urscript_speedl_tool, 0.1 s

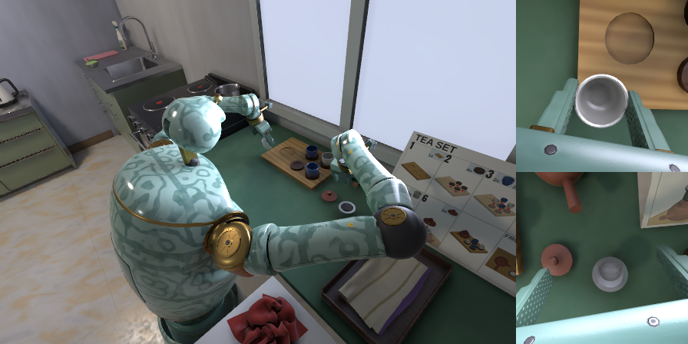R 243 612 629, 24 94 26, 73 0 -69, 110. L -31 638 988, 30 94 16, 49 -1 -87, 50. Base. Camera 1519, -8 64 77, 99 12 0

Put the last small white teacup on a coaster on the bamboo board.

speedl(in_tool([0.000, 0.000, 0.000, 0.00, 0.00, 0.00]), a=5) # right
rq_move(0) # right
speedl(in_tool([0.059, 0.167, 0.025, -0.13, 0.08, 0.26]), a=5) # left
rq_move(152) # left
set_base([0.000, 0.000, 0.00])
